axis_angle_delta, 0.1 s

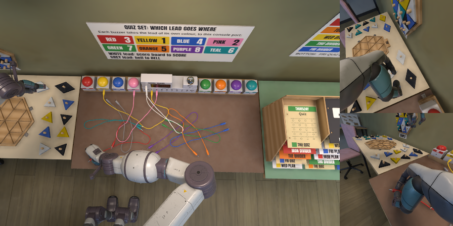R 456 31 21, -27 33 -90, 79 61 -1, 0, tips 24 44 133, 27 69 135, 9 56 79. L 814 280 194, 25 -44 -86, 0 -89 45, 11, tips 24 -36 133, 26 -80 136, 8 -55 92. Base. Camera 469 -406 1236, 22 0 -98, 3 -100 1

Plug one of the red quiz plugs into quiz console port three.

right position: 0.7 -1.0 2.7; rotation: -0.26 0.89 0.38 0.1; gripper: 0.0; thumb: 0.0 0.3 -0.1; index: 0.1 -0.3 -0.1; middle: 0.0 0.0 0.0
left position: 0.0 0.0 -0.1; gripper: 1.1; thumb: 0.0 0.0 0.0; index: 0.0 0.1 0.0; middle: 0.0 0.0 0.0
base: 0.0 0.0 0.0
